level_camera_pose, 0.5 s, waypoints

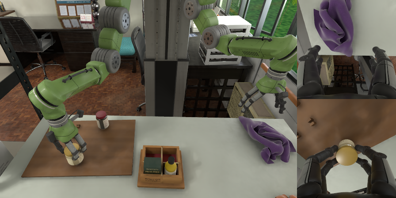R -295 565 428, 0 100 0, 86 0 -51, 41, tips 19 -28 146, 18 29 146, -18 29 146, -18 -28 146. L 454 509 587, 0 100 0, -100 0 6, 126, tips 18 74 147, 18 -74 147, -18 -74 147, -18 74 147. Base. Camera 645, -1 61 79, 100 2 0
R426641357500600500586500449041t500500500i500500500m500500500r500500500 L613627397500600500400500506126t500500500i500500500m500500500r500500500 B500500500

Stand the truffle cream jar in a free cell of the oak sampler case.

R471628359500600500600500491026t499518494i500473491m500473491r500525491 L614627397500600500400500506126
